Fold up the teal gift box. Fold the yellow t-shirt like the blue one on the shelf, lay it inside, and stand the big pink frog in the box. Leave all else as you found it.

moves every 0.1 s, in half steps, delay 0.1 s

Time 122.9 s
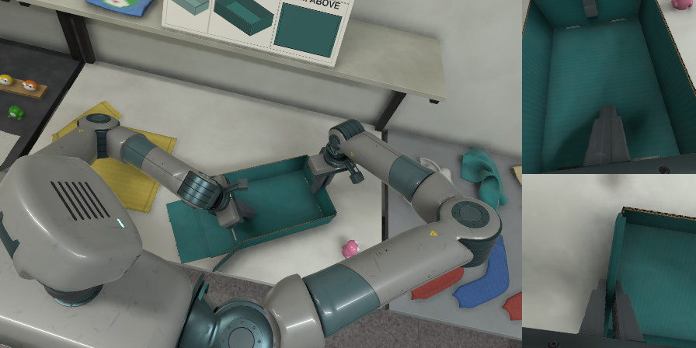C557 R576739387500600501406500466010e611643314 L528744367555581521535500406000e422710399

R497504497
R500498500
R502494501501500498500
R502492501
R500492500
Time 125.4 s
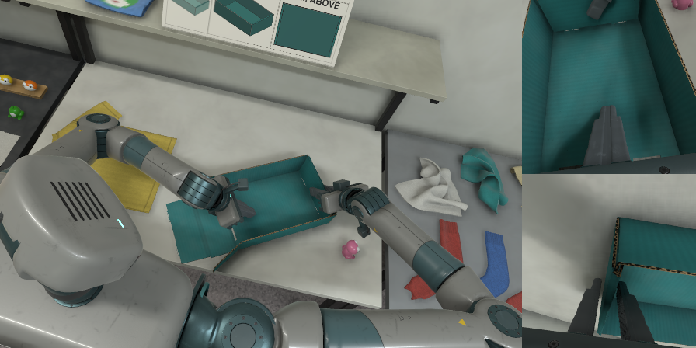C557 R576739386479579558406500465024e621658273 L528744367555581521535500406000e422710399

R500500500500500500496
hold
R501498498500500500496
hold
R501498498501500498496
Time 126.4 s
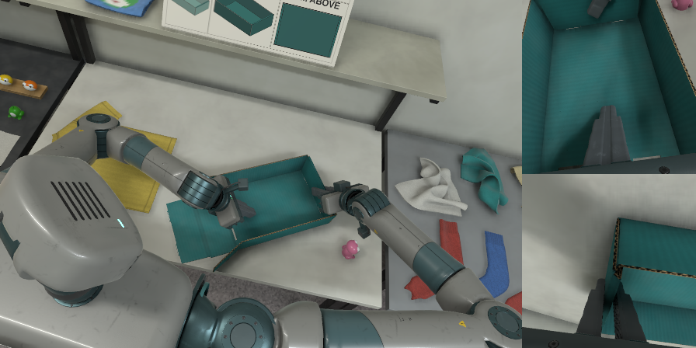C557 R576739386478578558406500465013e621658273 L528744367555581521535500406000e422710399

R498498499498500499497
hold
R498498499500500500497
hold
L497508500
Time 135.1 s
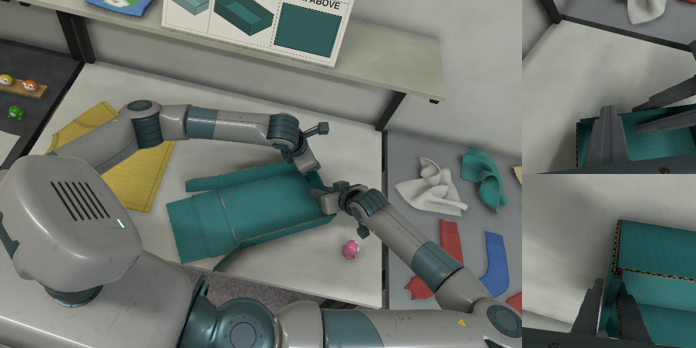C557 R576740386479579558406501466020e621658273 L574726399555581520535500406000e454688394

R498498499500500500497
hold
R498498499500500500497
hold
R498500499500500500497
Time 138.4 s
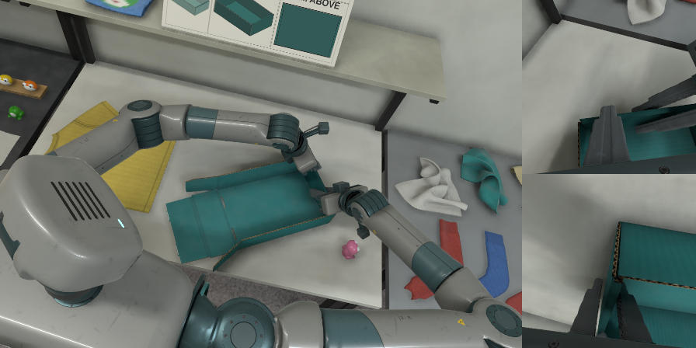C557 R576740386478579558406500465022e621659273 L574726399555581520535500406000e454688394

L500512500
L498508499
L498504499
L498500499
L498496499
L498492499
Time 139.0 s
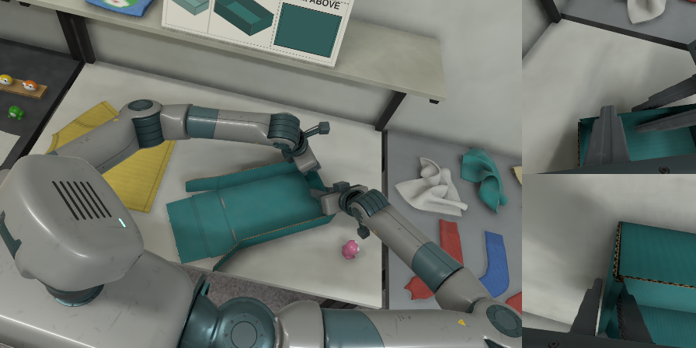C557 R576740386478579558406500465022e621659273 L574726399554582520535500406000e454687394

L497488500
L496486499
hold
hold
hold
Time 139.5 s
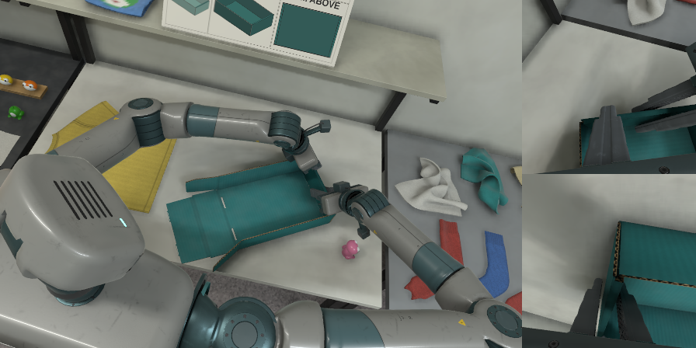C557 R576740386478579558406500465022e621659273 L574724399554582520535500406000e454686395

L498498499
hold
hold
R496498499
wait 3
R497490497 L491492498
R497484497 L483484496
R497474497498500499500 L461474493503506503500
R496468499 L443468490507514504500
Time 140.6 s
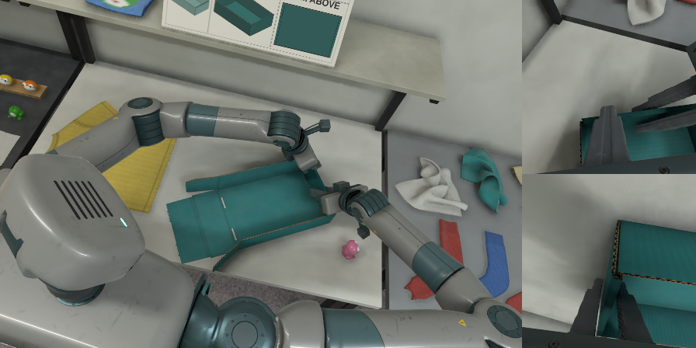C557 R576739386478579558406500465022e621658273 L573723399554582520535500406000e453686395

R497464500 L423474494512524508500
R497464500498500499500e499484502 L415484494516532509500
R498464499 L410494496516536512500
R497464497498500499500 L410498496518538513500
R497464497 L409500498519540514500
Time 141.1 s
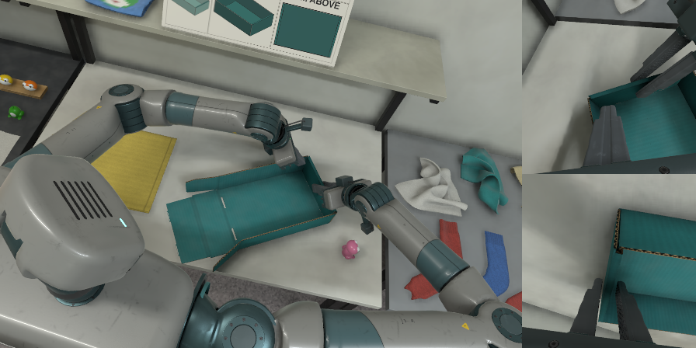C557 R576733386479579557406500465022e621656272 L558719397553583518518510402000e441683402

R497464497497500500500 L409500498519540514500
R496464499 L409500498519540514500
R496466499496500499500 L410500496518540513500
R486470498497500497500 L412500498518540513500
R476476495497500497500 L410500496518540513500
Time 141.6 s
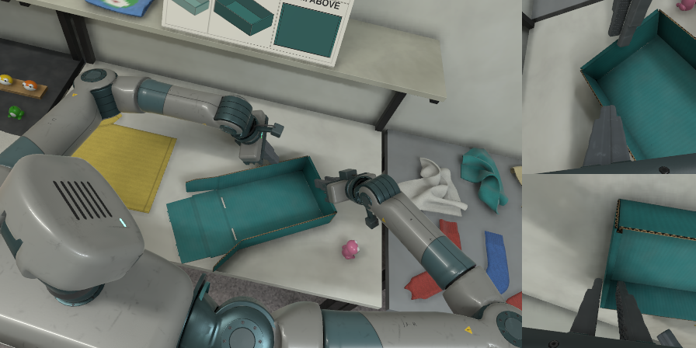C557 R576725386479580556406500465022e621654271 L539719397550585515488525404000e425679409

R461484493496500499500 L412500498518540513500
R455492490494500498500 L410498496521540513500
R451498492494500498500 L412498498521538513500
R451504492494500498500 L411498499521538513500
R453512490494500498500 L411500499518538513500
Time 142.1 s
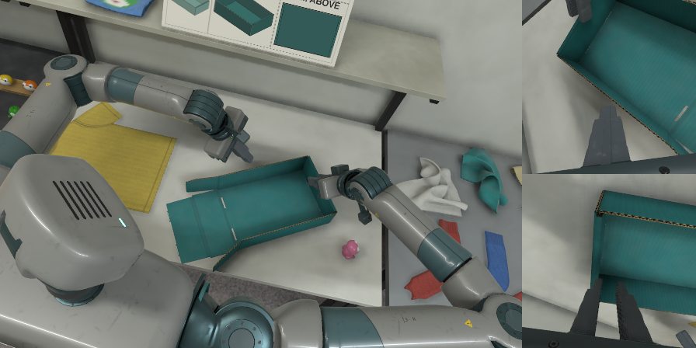C557 R569722385481583553406500465022e620652275 L520719397547587514458536416000e409675412

R457520492 L410500496518540513500
R460528491496500499500e497494537 L410500496518540513500
R461530493 L410500496518538513500
R463532491496500499500 L413508496518538513500
R464532493 L416518496518536513500e430486495
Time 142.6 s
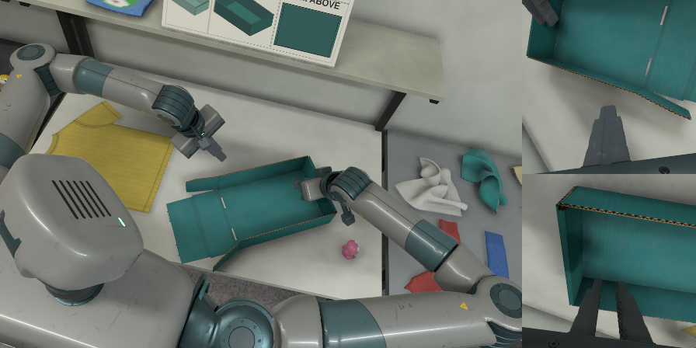C557 R560727384481585550406500465022e620651282 L502720396543589514434542438000e393670413

R464534493 L427536492516534512500
R463532494498500499500 L438550491515528508500
R463532491 L451562489510524506500
R464530493496500499500 L458564490507520504500
R470526492 L470552492506516502500
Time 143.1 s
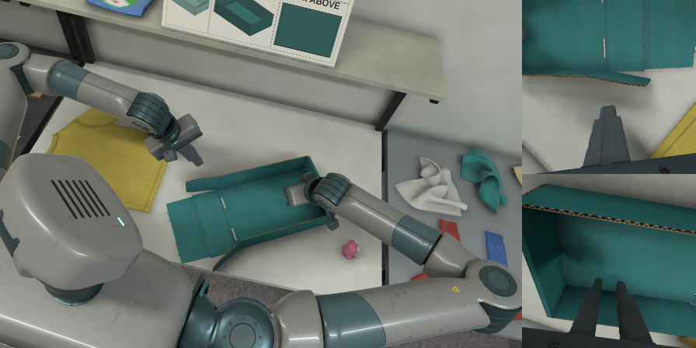C557 R552734382482586549406500466022e619653289 L487728395540590515418542461000e380672411

R477518496 L476536495504512501500
R486510498 L486518495
hold
hold
hold
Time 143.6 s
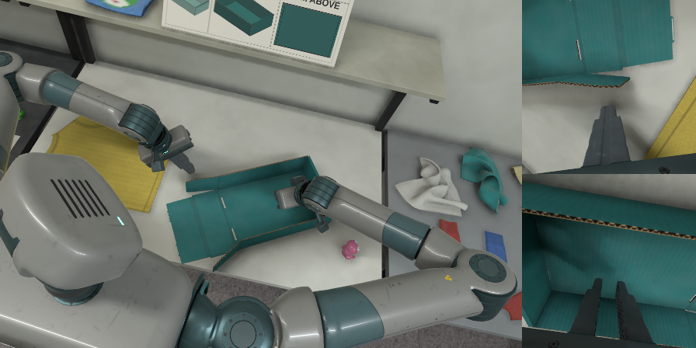C557 R548739381483586547406500465022e618654294 L482735394540590514415543469000e374676410

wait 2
L500498500
R500496500 B499500500
R500498503 L500498503 B498500500
R500498506 L500498506 B497500500
R501498508 L501498508 B495500500
R501498511 L502498513 B494500500
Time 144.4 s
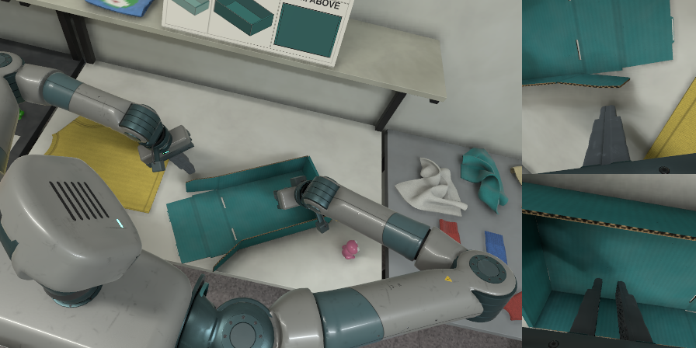C557 R548739381482586547406500465022e618654293 L483735394540591514415542469000e374676409

R502496513 L501498514 B493500500
R502496515 L502498515 B493500500
R504498520e496490517 L504500520 B491500500
R504498522 L506498521 B490500500
R504498522 L504498522e502492501 B489499500
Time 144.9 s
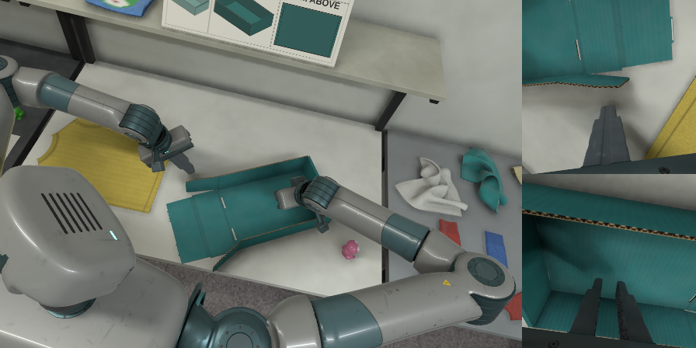C557 R548739381482586547406500465022e617654292 L482736394540591514415542469000e373676406

R505496525 L505496525 B488499500
R508498528 L506498529 B487500500
R506500529 L506500529 B487500500
R506498532 L506498532 B486500500
R508498533 L508498533 B485500500
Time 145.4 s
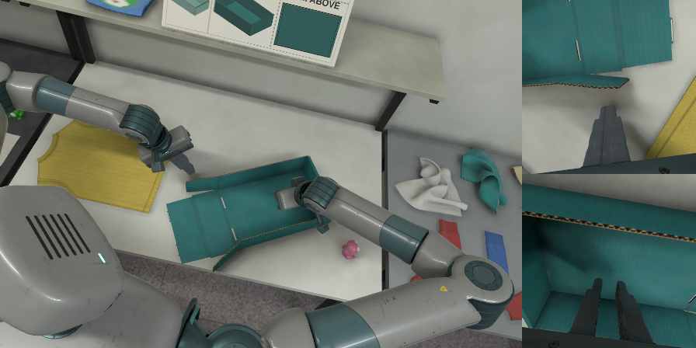C557 R548739381482586547406500465022e614652290 L482735394540591514415542469000e372675400

R509496535 L508498533 B484500499
R508496533 L508496533 B484499499
R508496536 L508498536 B484499500
R510498538 L511498539 B483500500
R510498540 L510498540 B482500500
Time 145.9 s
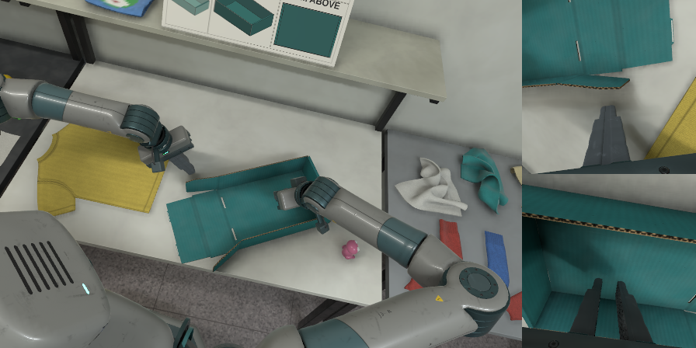C557 R548739381482586547406500465022e611652287 L483735394540591514415542469000e371674393

R508498539e488492532 L510498540 B482500500
R510496540 L508496539 B482499500
R510498540 L510498540 B482499500
R511498542 L510498540 B482499500
R510498540 L511498542 B482500500
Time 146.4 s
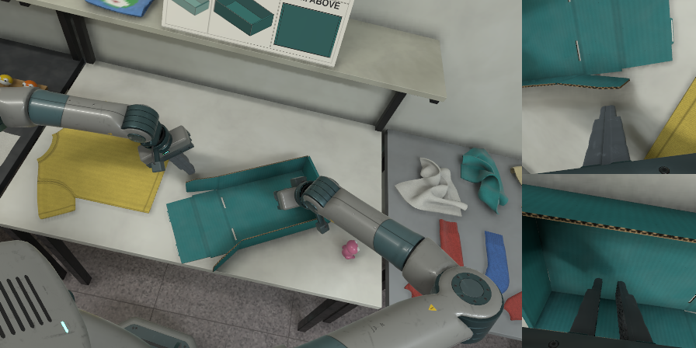C557 R548739381482587547406500465022e606650284 L483735394540591514415542469000e371674384

R510496540 L510498540 B482500500
R510496540 L510498540 B482500500
R510496540 L510498540 B482500500
R511498539e484496534 L511498539 B482500499
R510498538 L510498538 B483499499
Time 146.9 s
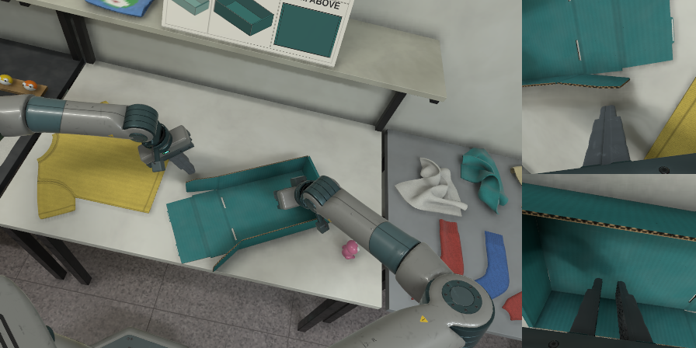C557 R548739381482586547406500465022e601651281 L483735394540591514415542469000e371674376

R510498538 L508498536 B483499500
R508498536 L508498536 B484500500
R507498535 L508498536 B484500500
R508496533 L508496533 B485500500
R509496532 L506498532 B486499500
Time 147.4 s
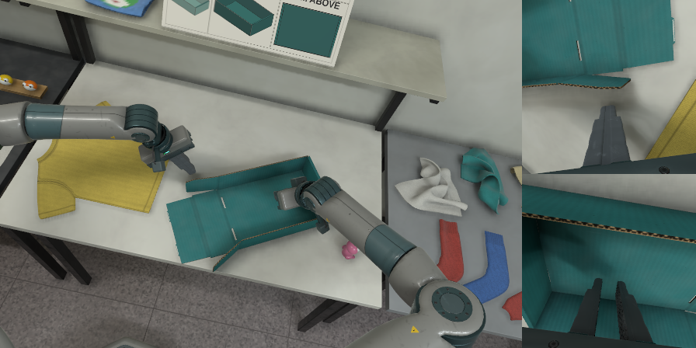C557 R548739381482586547406500466022e596650278 L483735394540591514415542469000e372674368

R509496529 L508498531 B487500500
R505498528 L506498529 B488500500
R506498527 L506498527 B488500500
R505498525 L504496522 B489499500
R506498521 L506498521 B490500500
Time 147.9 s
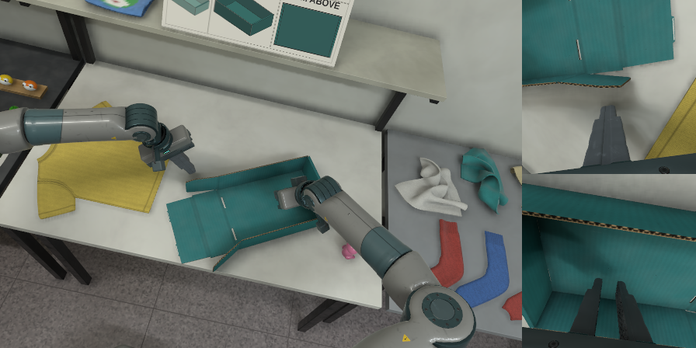C557 R548739381482586547406500466022e592651275 L483736394540591514415542469000e374674362

R504498520 L505496518 B491500500
R504498517 L504498520 B492500500
R502496515 L502498515 B493500500
R502496513 L502498513 B495500500
L501498508 B496500500
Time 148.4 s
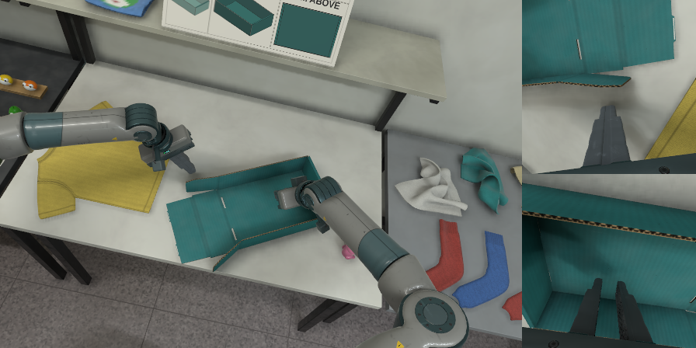C557 R549739381482586547406500466022e589652274 L483735394540591514415542469000e375673358

R499498507 L502498507 B497500500
R499498504 B497500500
L499498502
L497498500
hold
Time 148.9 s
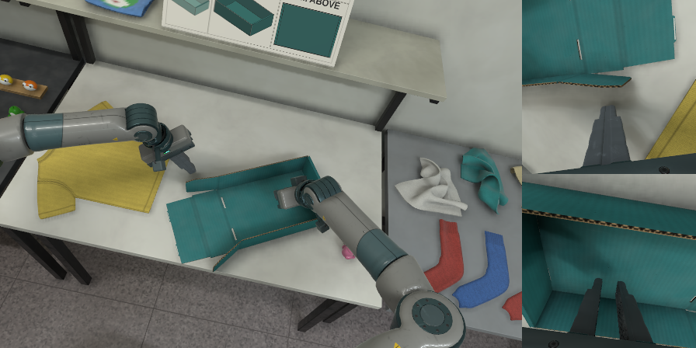C557 R548739382482586547406500466022e588653274 L483735394540591514415542469000e375673356

hold
hold
hold
R497504497500500500478
R497512497 L498500499
R497520497
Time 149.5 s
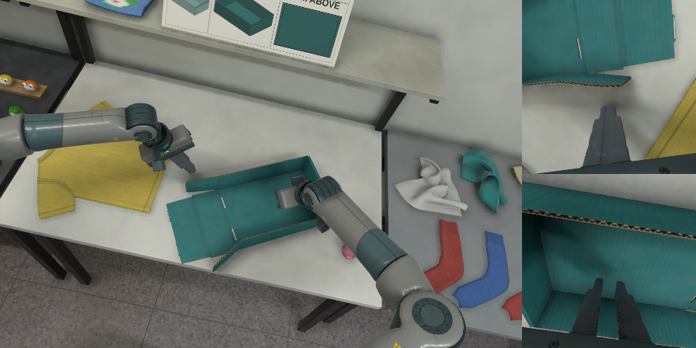C557 R548739382483586547406500466005e588653274 L483735395540591514415542469000e375674357

R500522497 L500504497
R500520497 L500504497
R500514497 L500506494
R498510499 L500506494
R497508497 L500508494
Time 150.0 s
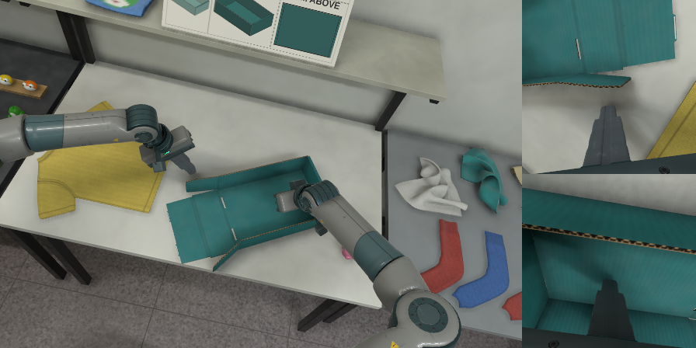C557 R549743382482586547406500466000e588655274 L483736395540591514415542469000e376674356

R495506493 L498510490
R495504488 L498510485
R493502481 L494510479
R493502475 L494508476
R491502474 L494508473
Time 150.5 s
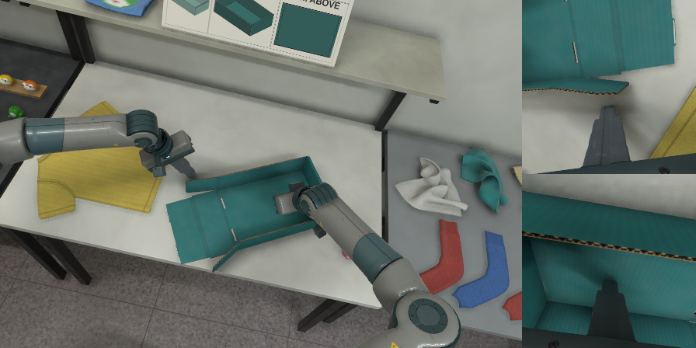C557 R548744380483586547406500466000e588656274 L483739392540591514415542469000e375675356

R491502474498500499500 L495508472
R491502474 L494508473
R492502472 L494508473
R492502472 L492508472
R491502474 L494506473
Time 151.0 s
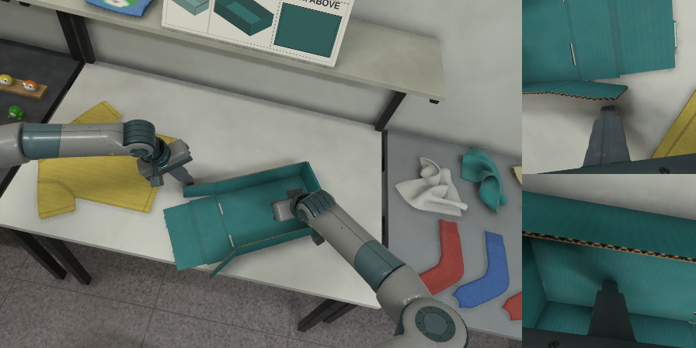C557 R547744375483586548406500466000e590655270 L482741387540591514415542469000e373677356

R493504478 L494504479
R493506483 L495502485
R496506489
hold
hold
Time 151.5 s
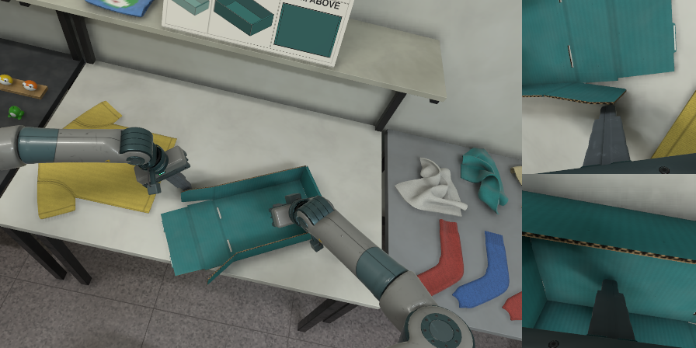C557 R546744372483586548406501466000e592655268 L481742383540591514415542469000e371678355

hold
L502498491
L504498480
L509498465502502501500
L511498454502504501500
L513498445
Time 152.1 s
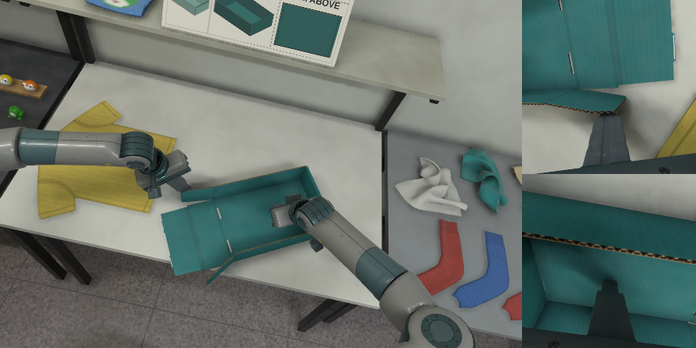C557 R546744372483586548406500466000e592655268 L482742379540591514415542470000e371678356

L516498442
L520498443
L525498447
L534498452
L540498458
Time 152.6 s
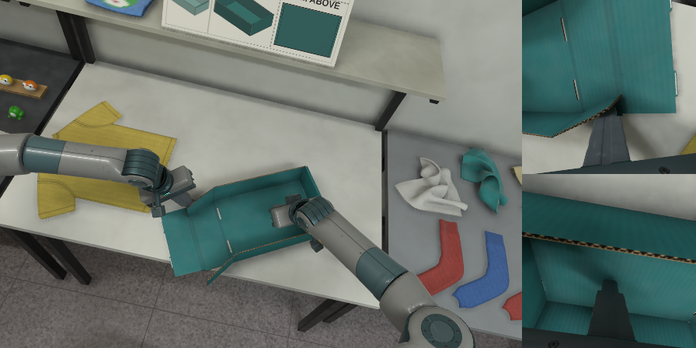C557 R546745372483586548406500466000e592655268 L486742368540591514414542471000e374678356

L547498464
L549498474
L554500484
L558500492
L557498502
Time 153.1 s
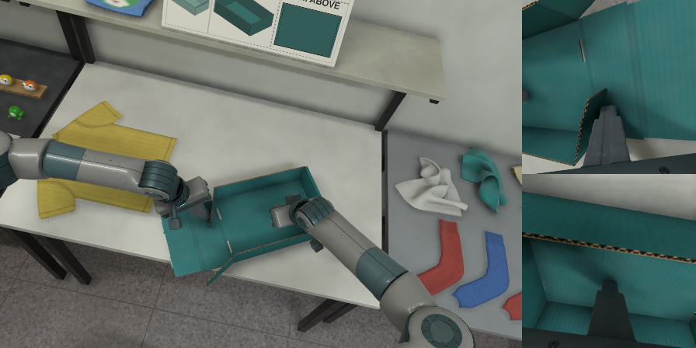C557 R546745372483586548406500466000e592655268 L497742362540591514414542471000e384679356

L556498509
L554496518
L550498525
L545498534
L537498537
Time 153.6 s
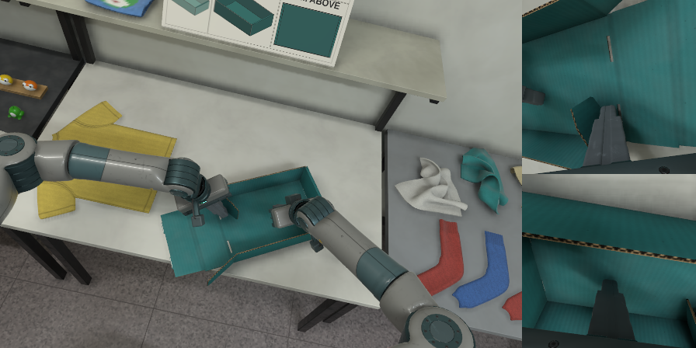C557 R546745372483586548406500466000e592655268 L509742365539591514414542471000e396679355

L527496536
L518496529
L508498518
hold
L499498502
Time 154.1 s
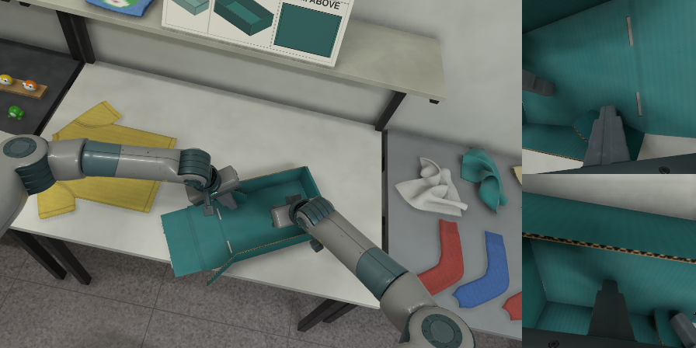C557 R546745372483586548406500466000e592655268 L514742371539591514414542471000e402679354

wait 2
L496498499
L490498496
L478498492
L458498484
L437500477
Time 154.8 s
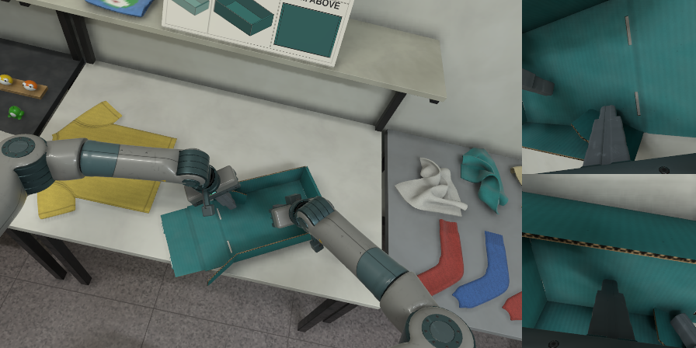C557 R546745372483586548406500466000e592655268 L513742371540591514414542471000e401679354

L420500467
L411500456
L409498440
L417498422
L441500398
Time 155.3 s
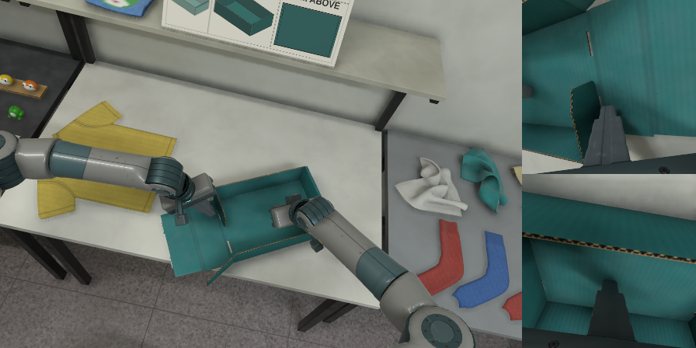C557 R546745372483586547406500466000e592655268 L497742364540590514414543471000e385680356

L465500379
L482500368
L488500365e528512498
L494500370
L501500377
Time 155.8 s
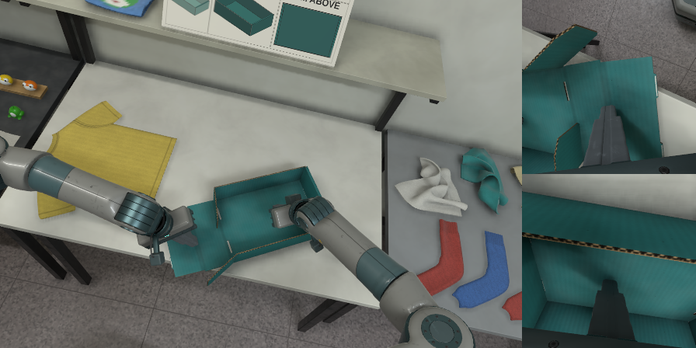C557 R546745372483586548406500466000e592655268 L489742339540590514414543471000e381682355

L508500385
L512500391
L523498406
L536498422
L552498450
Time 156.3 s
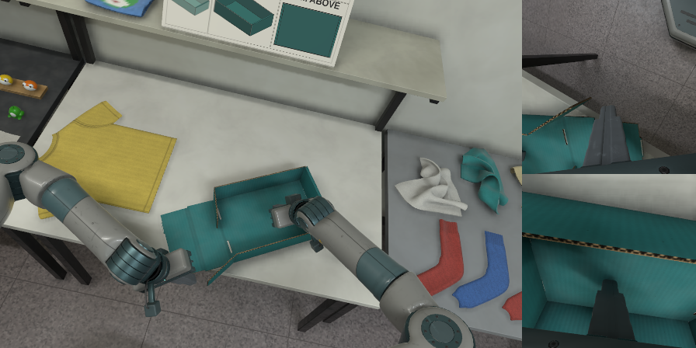C557 R546745372483586548406500466000e592655268 L491742315540591514414542471000e395686354

L559498475
L553498509
L539498537
L521498555
L507498562
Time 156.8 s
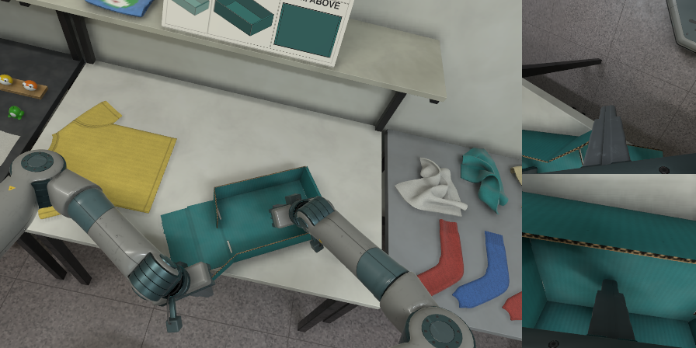C557 R546745372483586548406500466000e592655268 L502742311539591514414542471000e407687351

L491498562
L481498561
L479502561
L480502562
L487504563
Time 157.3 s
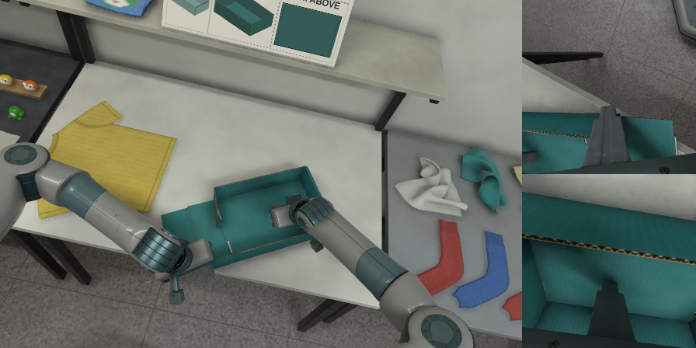C557 R546744372483586548406500466000e591655268 L501742324540591514414542471000e399685354

L494502561
L506498561
L517496560
L528496553
L537498548
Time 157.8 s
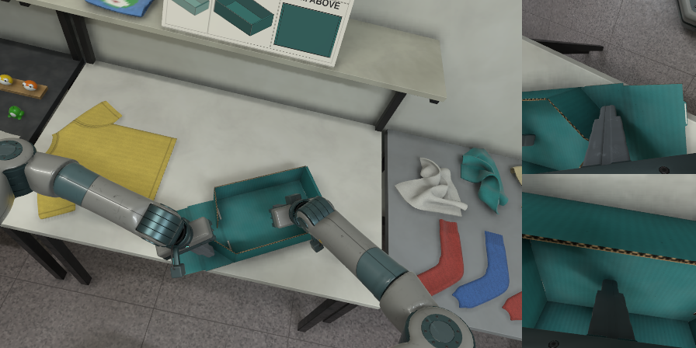C557 R546745372483586548406500466000e592655268 L501742337540591514414542471000e394683355

L545498539
L550498533
L556498525
L559498514
L560498502
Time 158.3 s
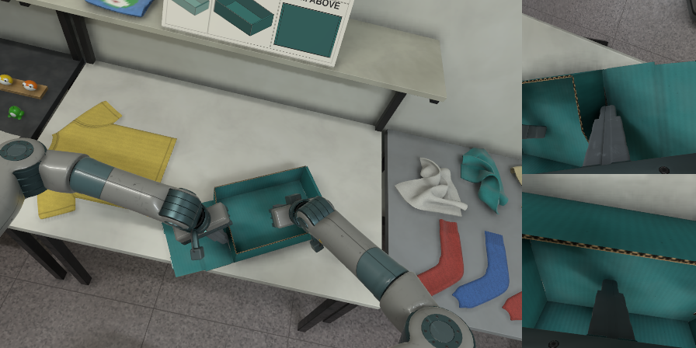C557 R546745372483586548406500466000e592655268 L510742346539591513414542471000e401682354

L559498493
L547498488
L535498488
L518498492
hold
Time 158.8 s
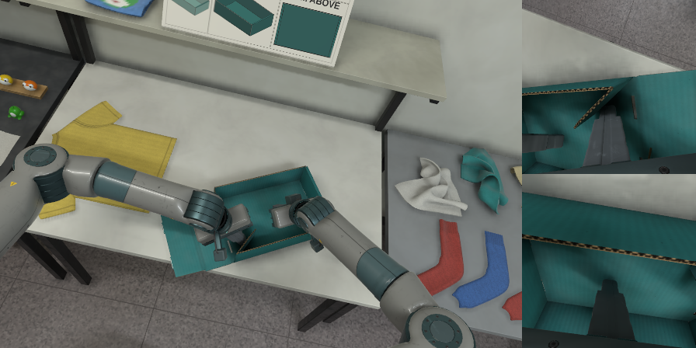C557 R546745372483586548406500466000e592655268 L522742345539591514414542471000e412682351

hold
hold
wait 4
L493498496
L482498493
L464498487
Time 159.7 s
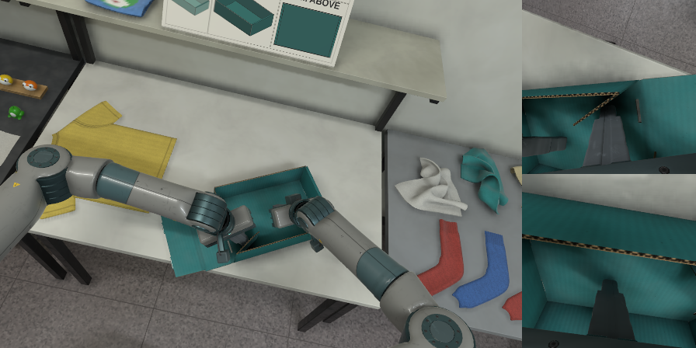C557 R546745372483586548406500466000e592655268 L523742345540591514414542471000e413682351

L448498481
L433498476
L423498473
L411498465
L401498461e417500513
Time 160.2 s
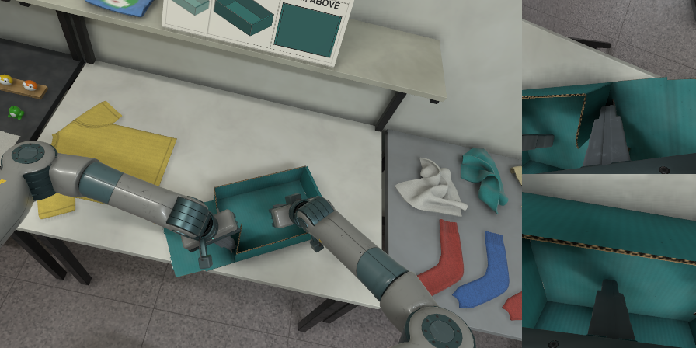C557 R546745372483586548406500466000e592655268 L512742341540591514414542471000e403682353

L395498456
L392496454
L395494451
L399492452
L411492456
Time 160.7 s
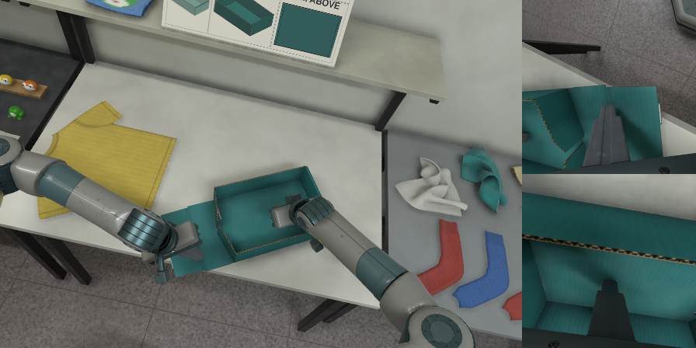C557 R546745372483586548406500466000e592655268 L491742332540590514414543471000e386683355

L425494464
L446496474
L465498483
L481498491
hold
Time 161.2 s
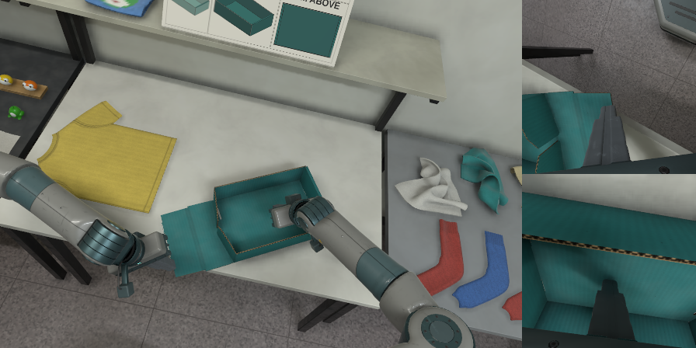C557 R546745372483586548406500466000e592655268 L476740325540590514414543471000e374683355

hold
hold
L492504493500500497540
L486508488500500497540
L479512484501498496540
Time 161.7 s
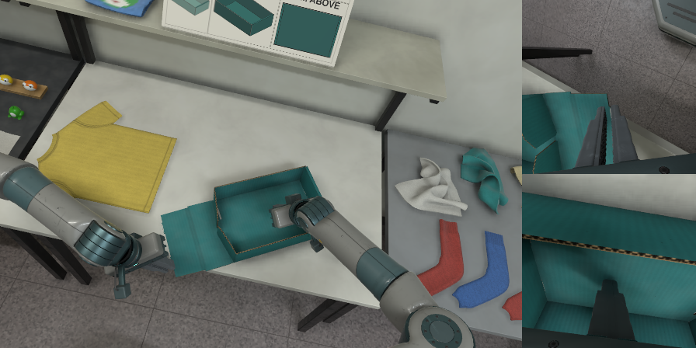C557 R546745372483586548406500466000e592655268 L475741324540590514414543471024e374683355

L475516483501498496511
L473518482
L475522483501500496500
L478526486
L484532491
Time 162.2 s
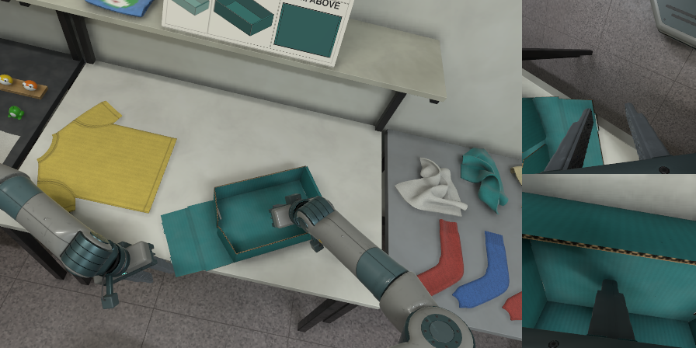C557 R546745372483586548406500466000e592655268 L470745320543589515416545470049e368688353

L490536494e489522491
L495538496
L502536501
L506534502
L510532504
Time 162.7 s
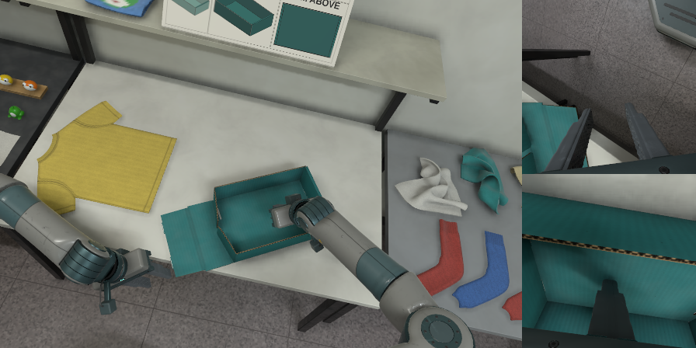C557 R546745372483586548406500466000e592655268 L469753320543589515416546471049e366693351

L513526503
L514514505
L514502505
L509490502
L504484501
